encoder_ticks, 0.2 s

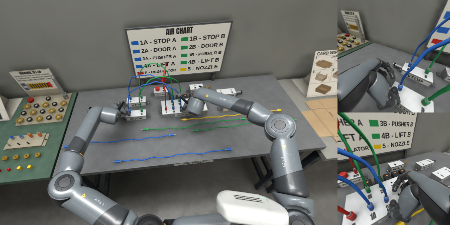R joints 107 38 -100 69 -103 55 -60, 718 18 64, 31 45 -83, 72 -68 -10, 11, tips 17 27 107, 26 65 109, 6 44 72, -13 40 65. L joints 82 83 -86 77 -90 39 -102, 717 357 65, 38 -48 -79, -68 -72 12, 10, tips 18 -28 107, 26 -65 109, 6 -44 72, -13 -41 65. Torso joints 516. Base. Camera 33 140 854, 64 -3 -77, -8 -100 -3
3264,2476,905,2838,882,2679,1361,11,17,27,107,26,65,109,6,44,72,-13,40,65,2976,2997,1069,2921,1025,2490,886,10,18,-28,107,26,-65,109,6,-44,72,-13,-41,65,516,0,0,2048

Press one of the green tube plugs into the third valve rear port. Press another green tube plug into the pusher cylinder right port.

3280,2559,915,2932,882,2668,1390,11,17,27,107,25,65,109,6,44,74,-13,41,67,2975,3052,1087,2951,1070,2511,844,10,17,-28,107,26,-65,109,6,-44,74,-13,-41,66,516,0,0,2048
